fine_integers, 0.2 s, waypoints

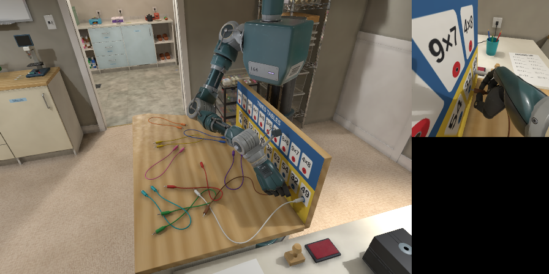R 309 279 72, -44 34 -83, 60 80 0, 1, tips 18 34 107, 18 56 108, 7 45 63, -10 43 56, -22 42 51. Base. Camera 906 508 689, -58 -60 -55, -70 71 -4
30948,27889,7216,-8158,-24374,-2500,115,1768,3437,10687,1849,5624,10820,670,4480,6338,-992,4298,5607,-2174,4152,5093,0,0,0

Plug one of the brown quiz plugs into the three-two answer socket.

30649,28086,7520,-8142,-24375,-2499,0,1845,3964,10466,1934,5170,10600,620,4482,6329,-1000,4308,5574,-2137,4155,5101,-18,7,4
